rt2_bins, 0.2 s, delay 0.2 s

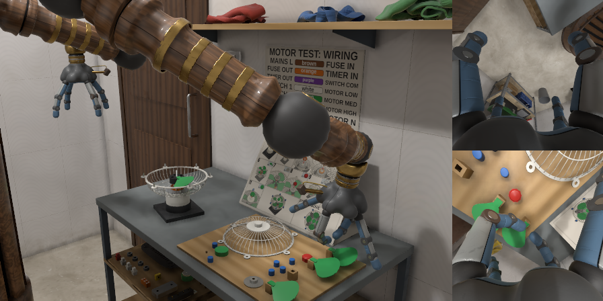R 652 -480 64, 3 18 -98, 98 -18 0, 18, tips 0 -19 163, 146 0 157, 0 19 164, -140 0 163. L 561 559 325, 0 0 -100, 0 -100 0, 195, tips 0 110 179, 110 0 179, 0 -110 179, -110 0 179. Base. Camera -330 -930 634, 73 62 -28, 64 -77 -1

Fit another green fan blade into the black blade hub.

0 128 128 128 128 128 128 232 128 128 128 128 128 128 128 128 128 128 128 128 128 128 128 128 128 128 0 128 128 128 128 128 128 128 128 128 128 128 128 128 128 128
